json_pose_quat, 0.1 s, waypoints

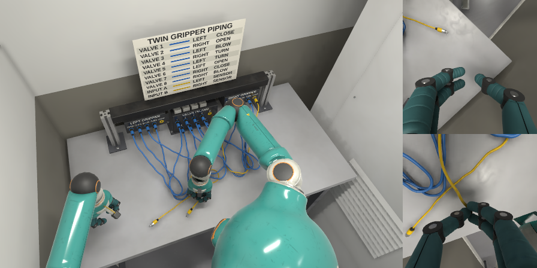R 317 -97 70, -3 3 -100, -85 -52 1, 0, tips 0 -7 146, 12 4 147, -12 4 146. L 504 175 202, 1 0 -100, 0 100 0, 15, tips 0 17 146, 12 -16 146, -12 -15 147. Base. Camera 86 278 1128, 31 -49 -82, -83 -56 2
{"right": {"position": [0.317, -0.097, 0.070], "rotation": [0.005, -0.871, 0.490, 0.020], "gripper": 0.000, "thumb": [0.000, -0.007, 0.146], "index": [0.012, 0.004, 0.147], "middle": [-0.012, 0.004, 0.146]}, "left": {"position": [0.504, 0.175, 0.202], "rotation": [0.004, -0.002, 1.000, 0.002], "gripper": 0.015, "thumb": [0.000, 0.017, 0.146], "index": [0.012, -0.016, 0.146], "middle": [-0.012, -0.015, 0.147]}, "base": [0.000, 0.000, 0.000]}

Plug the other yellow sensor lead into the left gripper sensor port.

{"right": {"position": [0.311, -0.096, 0.043], "rotation": [-0.002, -0.886, 0.463, 0.011], "thumb": [0.000, 0.016, 0.133], "index": [0.012, -0.014, 0.138], "middle": [-0.012, -0.013, 0.138]}, "left": {"position": [0.504, 0.176, 0.201], "rotation": [0.001, -0.005, 1.000, 0.000], "index": [0.012, -0.017, 0.147], "middle": [-0.012, -0.016, 0.147]}}
